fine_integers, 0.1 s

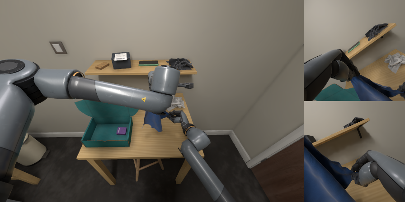R 574 -102 942, 47 75 -46, 87 -47 12, 0, tips 17 45 120, 24 54 124, 6 53 124, -13 50 121. L 573 -26 1142, 32 8 -94, -93 -14 -33, 0, tips 12 -51 121, 23 -44 122, 6 -57 129, -13 -47 121. Base. Head 0 42. Camera 134 0 1461, 74 0 -67, 0 -100 0
57392,-10195,94216,-19800,-12836,-13078,0,1651,4501,12027,2416,5446,12415,560,5331,12352,-1284,5014,12129,57324,-2558,114222,-21685,18565,-2858,0,1238,-5074,12087,2319,-4357,12220,560,-5665,12898,-1258,-4729,12133,0,0,0,2,7335

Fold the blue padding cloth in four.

56843,-11507,95027,-19675,-14003,-12601,0,2042,6252,11194,2319,4059,11762,560,4758,12112,-1289,4976,12125,56832,-2021,113900,-21518,19173,-3116,0,2017,-7238,10961,2195,-3363,11749,560,-3834,11932,-1312,-4775,12128,-6,0,1,-16,7333
